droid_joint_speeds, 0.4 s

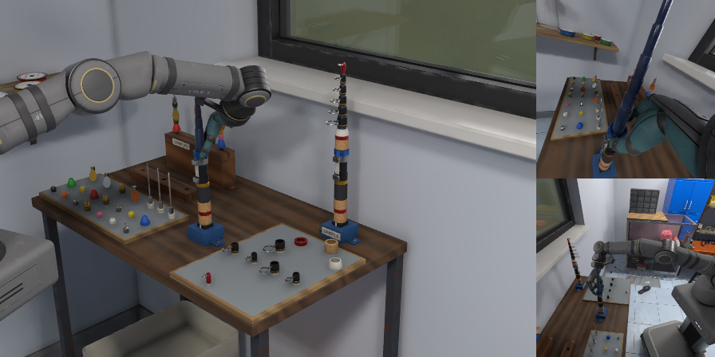R joints 23 68 -19 38 63 84 -64, 592 -138 205, -23 40 -89, 87 50 0, 16, tips 13 19 105, 12 58 106, 6 36 62. Torso joints 563. Base. Camera -677 -905 748, 83 41 -38, 43 -90 -2

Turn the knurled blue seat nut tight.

[-0.13, -0.43, -0.03, 0.80, 0.11, -0.49, -0.02, 1.00, 0.003, 0.024, -0.009, 0.005, -0.028, -0.012, 0.000, 0.000, -0.008, 0.000, 0.000, 0.000, 0.000]
